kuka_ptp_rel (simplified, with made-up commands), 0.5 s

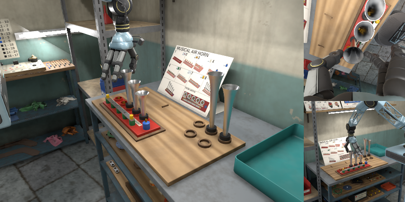R joints -60 46 -44 108 45 45 147, 624 285 230, -1 0 -100, -92 -40 1, 59, tips 0 -44 176, 30 110 169, 0 38 178, -30 110 169. Torso joints 709. Base. Camera 210 -593 523, 48 77 -42, 84 -54 -4

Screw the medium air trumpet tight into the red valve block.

PTP_REL {A1 7.85, A2 -4.32, A3 11.27, A4 0.22, A5 -11.16, A6 -5.25, A7 -43.57}
GRIP(57.8)
SET_thumb({thumb_x 0.0, thumb_y 2.7, thumb_z 0.0})
SET_index({index_x 0.0, index_y 7.2, index_z -6.9})
SET_middle({middle_x 0.0, middle_y -1.4, middle_z 0.0})
SET_ring({ring_x 0.0, ring_y 3.6, ring_z -3.0})
